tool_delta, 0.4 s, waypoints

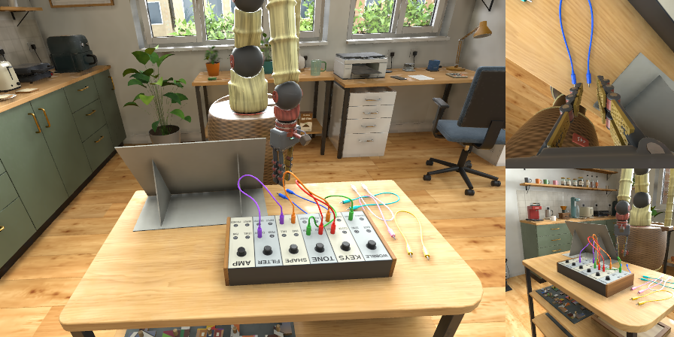R 85 487 834, -2 100 4, -74 1 -67, 27. Base. Camera 576, -2 48 88, 100 4 0

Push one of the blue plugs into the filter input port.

R502499516500500501500 B500500500
